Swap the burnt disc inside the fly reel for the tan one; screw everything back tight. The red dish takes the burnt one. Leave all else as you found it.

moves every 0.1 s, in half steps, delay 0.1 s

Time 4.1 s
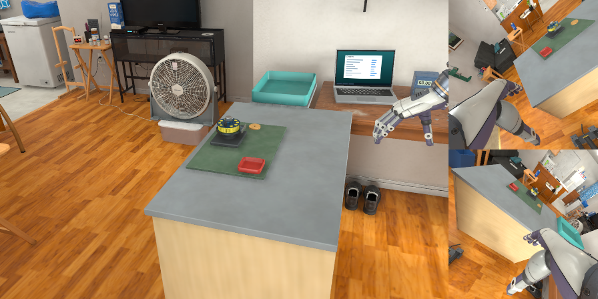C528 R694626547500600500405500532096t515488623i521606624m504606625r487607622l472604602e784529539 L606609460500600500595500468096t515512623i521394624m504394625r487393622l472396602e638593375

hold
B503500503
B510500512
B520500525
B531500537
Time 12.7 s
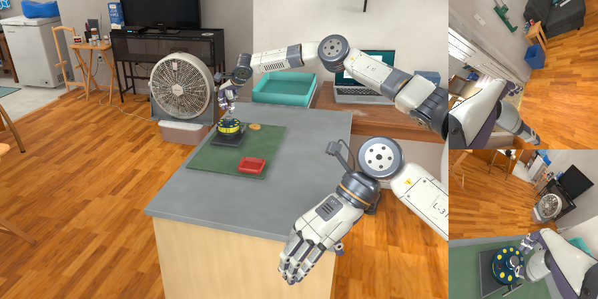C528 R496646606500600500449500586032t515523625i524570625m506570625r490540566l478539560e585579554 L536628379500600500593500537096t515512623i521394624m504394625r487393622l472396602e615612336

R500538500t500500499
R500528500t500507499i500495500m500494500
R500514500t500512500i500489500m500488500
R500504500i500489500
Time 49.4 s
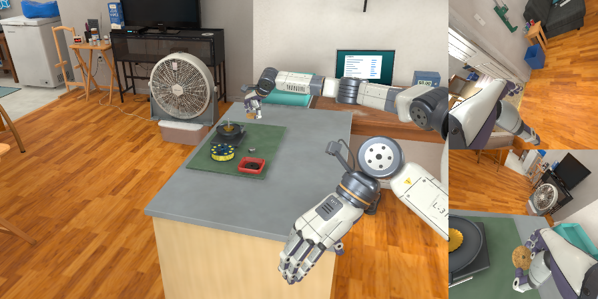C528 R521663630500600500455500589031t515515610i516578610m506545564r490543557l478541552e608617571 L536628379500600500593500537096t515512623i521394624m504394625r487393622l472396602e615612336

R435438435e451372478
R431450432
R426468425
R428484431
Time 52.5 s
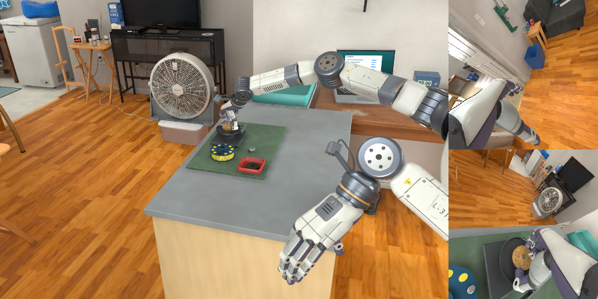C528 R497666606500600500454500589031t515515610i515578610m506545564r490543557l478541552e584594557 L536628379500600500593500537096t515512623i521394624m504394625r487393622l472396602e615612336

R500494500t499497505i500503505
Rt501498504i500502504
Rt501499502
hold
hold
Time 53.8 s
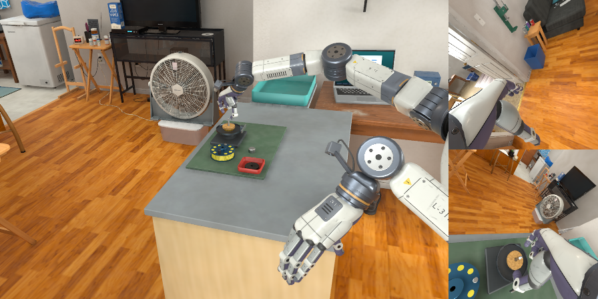C528 R496650601500600500446500584038t516511616i515584616m506543572r490540561l478539555e589588560 L536628379500600500593500537096t515512623i521394624m504394625r487393622l472396602e615612336

R487504420500460500500
R485506419500462500500t499500500m500500501
R485510421497462499500r500500501
R487514425498462501500
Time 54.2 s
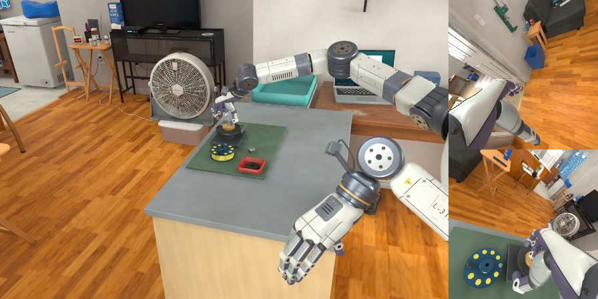C528 R493650584500600501424499565039t515509616i515584616m506543574r490540565l478539559e594587563 L536628379500600500593500537096t515512623i521394624m504394625r487393622l472396602e615612336

R491526439500464500500
R492532456500470500500
R495524478498482501500
hold
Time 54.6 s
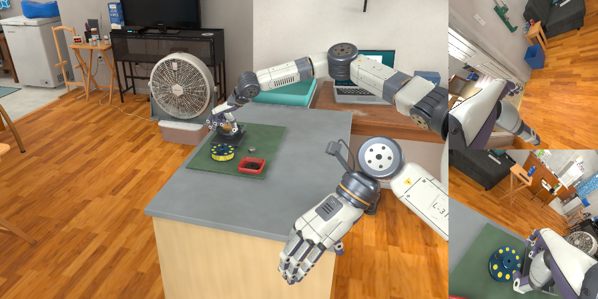C528 R491655572500600501410500544039t515510616i515584616m506543574r490540566l478539559e594589564 L536628379500600500593500537096t515512623i521394624m504394625r487393622l472396602e615612336

hold
hold
R500500500i500501500
Rt501498502i500504503m500500504
Rt501492506i502511507m499505522
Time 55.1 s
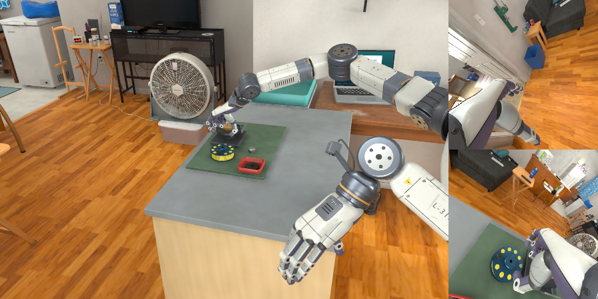C528 R491656572499600500410499543039t515510616i515584616m506543574r490540566l478539559e594589564 L536628379500600500593500537096t515512623i521394624m504394625r487393622l472396602e615612336

Rt501485508i504514508m499527543
Rt494482505i505517504m500552545
Rt498487502i506510502m501553529
Rt502494500i505505500m501539509
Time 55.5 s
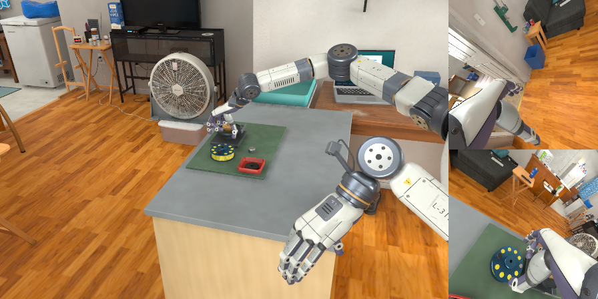C528 R491656572499600500410499544073t515495624i519600624m505566616r490540566l478539559e594589564 L536628379500600500593500537096t515512623i521394624m504394625r487393622l472396602e615612336

Rt503497499i503501500m501519500
Rt502499500
Rt500505501i500493501m500494500
R499504498t500516501i500484501m500488500
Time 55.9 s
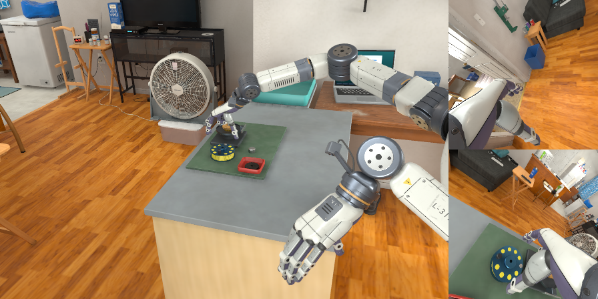C528 R491656572499600500410500544096t515488623i523605624m506605625r490540566l478539559e594589564 L536628379500600500593500537096t515512623i521394624m504394625r487393622l472396602e615612336

R499508498m500488500
R498512501t500512500i500488500m500488500
R498514501t499511500i500488500m500488500
R500514500t500514500i500488500m500488500
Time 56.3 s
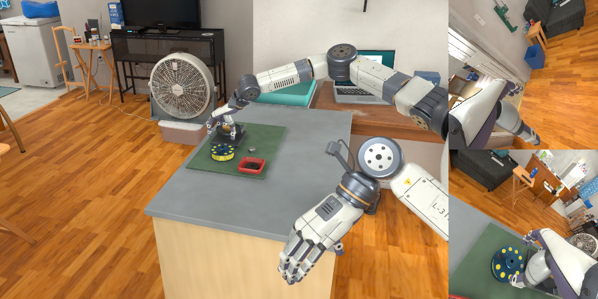C528 R491658572500600500410500543072t515504624i523589625m506592625r490540566l478539559e594589564 L536628379500600500593500537096t515512623i521394624m504394625r487393622l472396602e615612336

R500516500t500512500i500490500m500488500
R500516500t500505500i500499500m500498500
R500516500t500501500i500498500m500496500
R500516500t500503500i500497500r500500499
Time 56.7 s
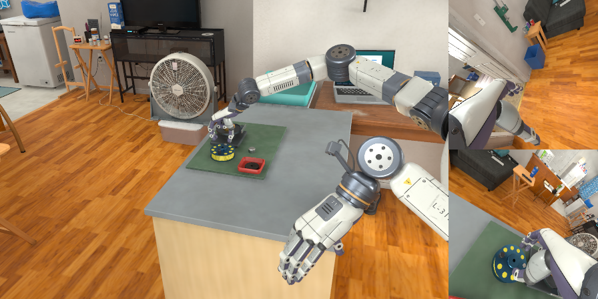C528 R491661572500600500410500544046t515517624i523577625m506579625r490540566l478539559e593590563 L536628379500600500593500537096t515512623i521394624m504394625r487393622l472396602e615612336

R500516500t501512498i500492499m500493498r500500497l501501498
R500516500t500503500i500498500m500498500r500501500l501500500
R500516500t500498500i500501500r500500501
R500516500
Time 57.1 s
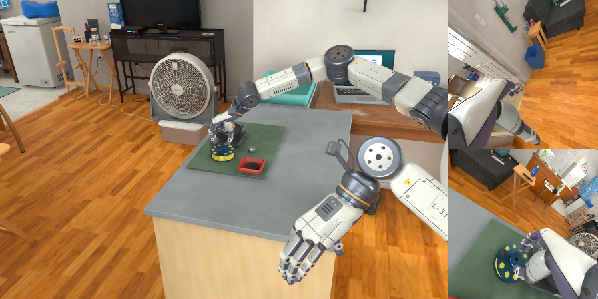C528 R491664572500600500410500544035t516524624i523572625m506574624r490540564l479539558e592590563 L536628379500600500593500537096t515512623i521394624m504394625r487393622l472396602e615612336

R500516500l500500501
R499514498
R499512498
R500508500
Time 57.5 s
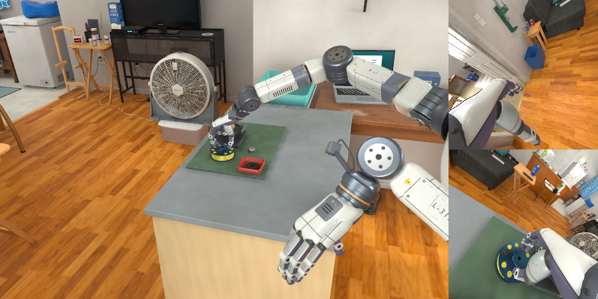C528 R491668572499600500410499544043t515518624i523575625m506576625r490540566l479539560e591591562 L536628379500600500593500537096t515512623i521394624m504394625r487393622l472396602e615612336

R500506500
R500506500
R500506500t500505500i500495500m500495500
hold
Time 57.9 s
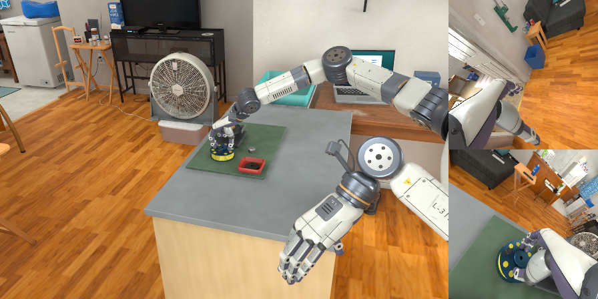C528 R491669572499600500410499544043t515518624i523575625m506576625r490540566l479539560e590591562 L536628379500600500593500537096t515512623i521394624m504394625r487393622l472396602e615612336

R500504500m500495500
R501504502499498498500t500504500i500495500m500495500
R501504502499496498500t500504500m500498500
Rt500504500i501500500m500500499
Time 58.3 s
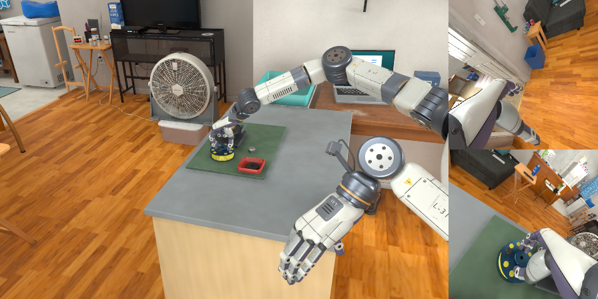C528 R491669572500600500410500543034t515522624i523570625m506571625r490540566l479539560e590591561 L536628379500600500593500537096t515512623i521394624m504394625r487393622l472396602e615612336

Rt500501500i500499500m500499500
R500504500502500499500t500507499i500496499m500495499r500500499l500500499
Rt501514497i499491498m500491498r500500497l500500497
Rt502520494i499489497m500489496l501500497
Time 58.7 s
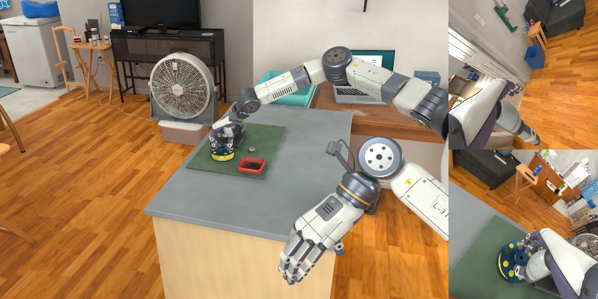C528 R491669572500600500409500542031t515524624i524570626m506570625r490540566l479539560e590591561 L536628379500600500593500537096t515512623i521394624m504394625r487393622l472396602e615612336

R501502502r500500497
R501488502t502520495i499489498m500489497r500500497l501501497
R501466502t501519495
R501436506r500500497
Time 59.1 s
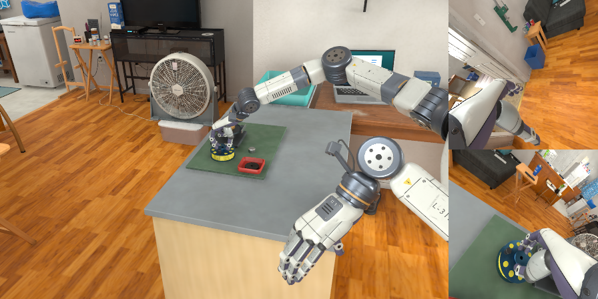C528 R491669572501600500409500542028t515525624i524568625m506569625r490540562l479539556e590591562 L536628379500600500593500537096t515512623i521394624m504394625r487393622l472396602e615612336

R503414516i498490497m499490496r500500497l500500498
R508406538t502517496i498491498m499491497l500500498
R512412562t502516496i498492498m500492497r500501497l500500498
R514428581t502515496i499493498l500501498
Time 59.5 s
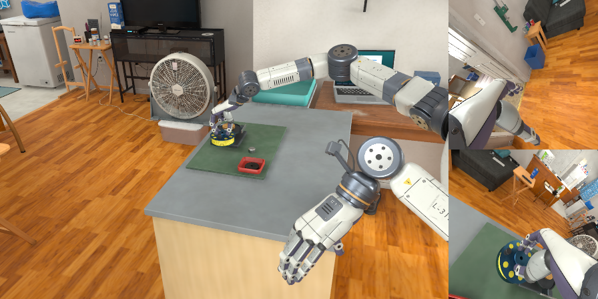C528 R491652576500600500409500542028t515524624i524567626m506568625r491540559l479540553e595590565 L536628379500600500593500537096t515512623i521394624m504394625r487393622l472396602e615612336

R517444595m500493498
R518464597t501514497r499501499
R517480593t501515496l500501499
R510502568
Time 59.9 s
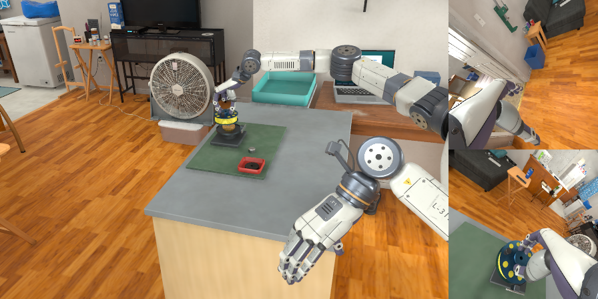C528 R495640596500600500409500542029t516524624i524567625m506568626r490541557l479541551e597590566 L536628379500600500593500537096t515512623i521394624m504394625r487393622l472396602e615612336

R505518541t501516496m500492497r500502499
R502516519
Rt501517496i498491498
R500500500
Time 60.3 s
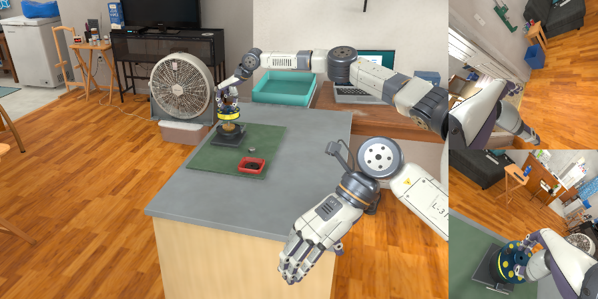C528 R497642606501600500409500542029t516524624i524567625m506568625r490543556l478542551e594591564 L536628379500600500593500537096t515512623i521394624m504394625r487393622l472396602e615612336

hold
hold
Ri499492498
hold
hold
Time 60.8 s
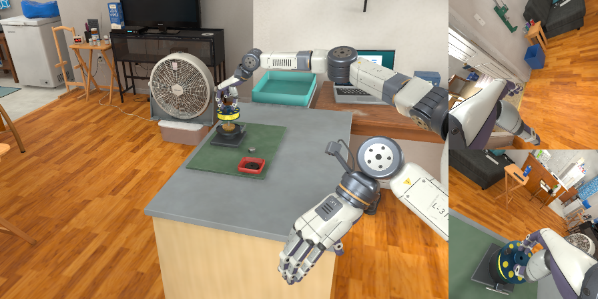C528 R497642606500600500409500542029t516524624i524567626m506568625r490543556l478542551e594591564 L536628379500600500593500537096t515512623i521394624m504394625r487393622l472396602e615612336

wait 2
R501512497t501516496
R501528497
R500536500
R500534500
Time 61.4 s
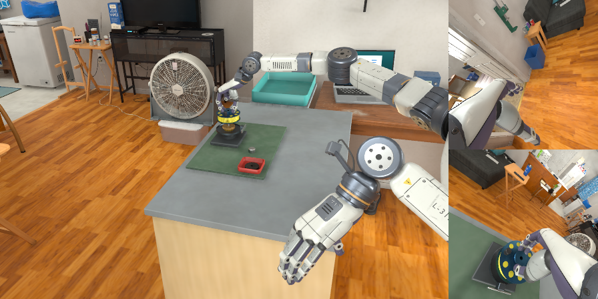C528 R497646606500600500409500542029t516524624i524567626m506568625r490543556l478542551e595592565 L536628379500600500593500537096t515512623i521394624m504394625r487393622l472396602e615612336

R499534498
R499534498
R500530500
R500526500498500501500
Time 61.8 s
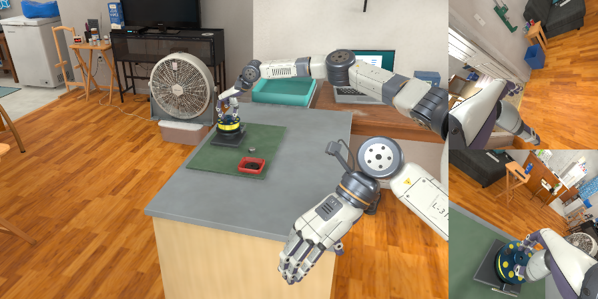C528 R497654606500600501409500542029t515524624i524567626m506568625r490543556l478542551e594594565 L536628379500600500593500537096t515512623i521394624m504394625r487393622l472396602e615612336

R500514500
R500504500
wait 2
Rt500508498i499496499m500496499
R499496498t499500500i500499500m500499500
R499492498t500498500i500502500m500502500
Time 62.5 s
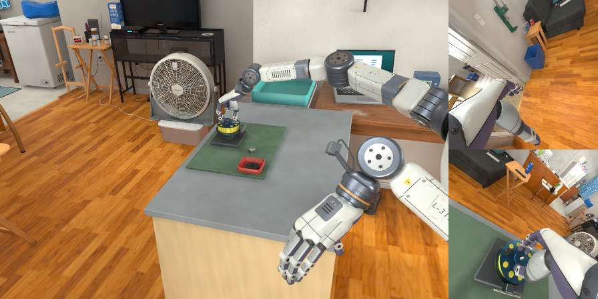C528 R497657606500600500409500542029t515524624i524567626m506568625r490543556l478542551e593595564 L536628379500600500593500537096t515512623i521394624m504394625r487393622l472396602e615612336

R500490500t500496500i500505500m500504500
Rt501494500i500509500m500507500r500499502l500499501
Rt500496500i500507500r500497503l500498505
Ri500503500m500503500r500498506l500499504
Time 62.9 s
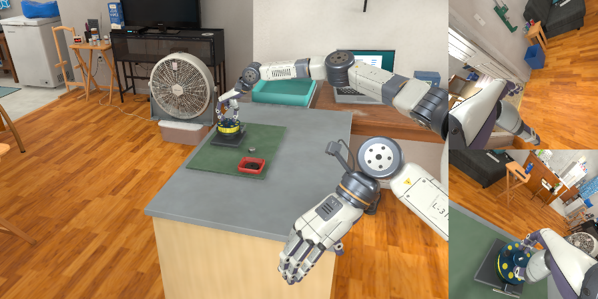C528 R497655606500600500409500542037t515520624i524572626m506572626r490543556l478541551e593595564 L536628379500600500593500537096t515512623i521394624m504394625r487393622l472396602e615612336

Rr500499504l501498504
R500496500l501499504
R502478499r500500502l501499504
R503460497t500504500i500496500m500496500r500500505l500500504
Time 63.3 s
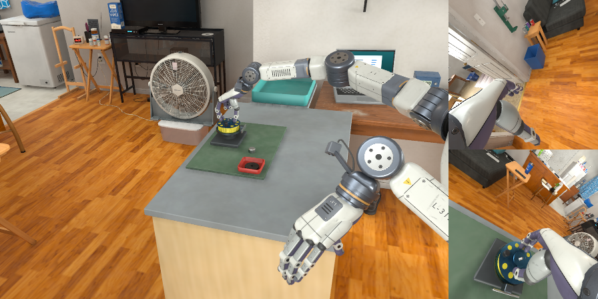C528 R497655606500600500409500542043t515518624i524575626m506576626r490541561l479539556e593595564 L536628379500600500593500537096t515512623i521394624m504394625r487393622l472396602e615612336

R516458482t500506499i500497499m500497499r500500504l500500502e535510524
R529466466t500504500i500497500m500496500e558546538
R539482450t501506499i500496499m500496499e564596537
R546494441t500500501i500499500m500499500e553622523
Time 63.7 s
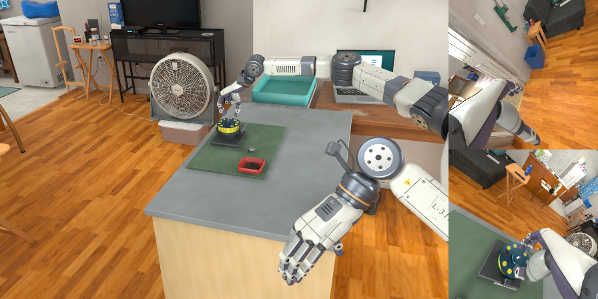C528 R500647602500600500409500542035t515522624i524572625m506572625r490541566l478539560e601598569 L536628379500600500593500537096t515512623i521394624m504394625r487393622l472396602e615612336

R550504435e544624505
R560520428e547612497
R562538427t500499500
R552566440
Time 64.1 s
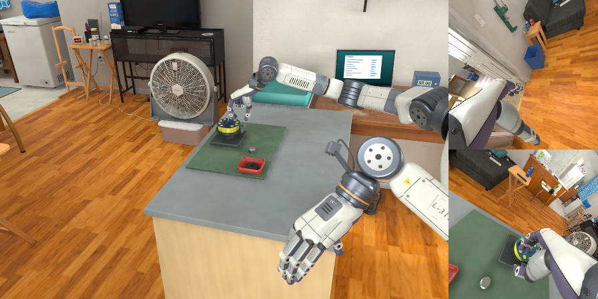C528 R510648588499600500409499542034t515522625i524571625m506571625r490541566l478539560e612624571 L536628379500600500593500537096t515512623i521394624m504394625r487393622l472396602e615612336

R537582455
R522580475
R509558490
R503532497
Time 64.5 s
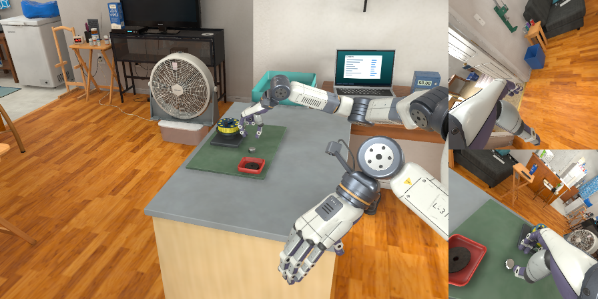C528 R519662578500600500409500542034t515522625i524571625m506571625r490541566l478539560e620638569 L536628379500600500593500537096t515512623i521394624m504394625r487393622l472396602e615612336

hold
hold
hold
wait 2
R501524502
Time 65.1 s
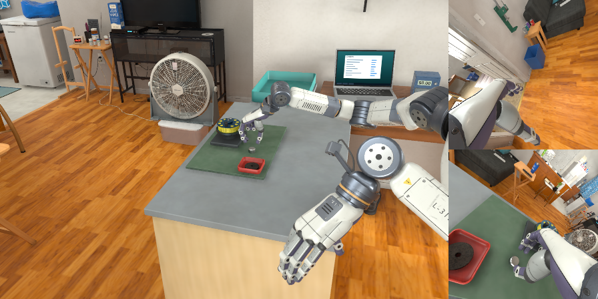C528 R519666578500600500409500542034t515522624i524571625m506571625r490541566l478539560e621640569 L536628379500600500593500537096t515512623i521394624m504394625r487393622l472396602e615612336

R502544504
R502546504
R501536502501500502500t500506500i500496500m500495500e510508498
R500520500
